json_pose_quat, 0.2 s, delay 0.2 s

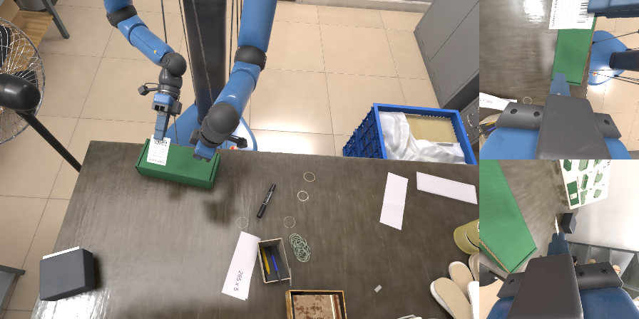R 457 -76 209, 87 -13 -47, 47 -7 88, 0. L 514 51 209, -5 -34 -94, -99 15 0, 0. Base. Camera 928 164 973, -47 1 -88, -6 100 5
{"right": {"position": [0.457, -0.076, 0.209], "rotation": [0.389, 0.649, 0.561, 0.336], "gripper": 0.000}, "left": {"position": [0.514, 0.051, 0.209], "rotation": [0.134, 0.641, -0.747, 0.113], "gripper": 0.000}, "base": [0.000, 0.000, 0.000]}

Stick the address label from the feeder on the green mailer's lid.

{"right": {"position": [0.453, -0.072, 0.212], "rotation": [0.392, 0.648, 0.560, 0.336]}, "left": {"position": [0.509, 0.054, 0.212], "rotation": [0.133, 0.641, -0.747, 0.117]}, "base": [-0.031, 0.024, 0.005]}
